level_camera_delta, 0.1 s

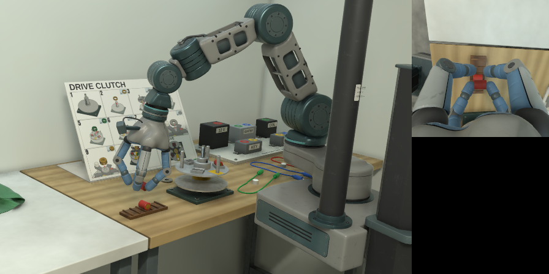R -136 410 1221, -19 98 -4, -10 2 100, 33, tips 0 -24 155, 21 0 154, 0 28 157, -29 0 157. Base. Camera 1315, 2 23 97, 100 -7 0

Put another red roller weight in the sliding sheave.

R543474537512483511485t500500500i500500500m500492498r508500497 B500500500
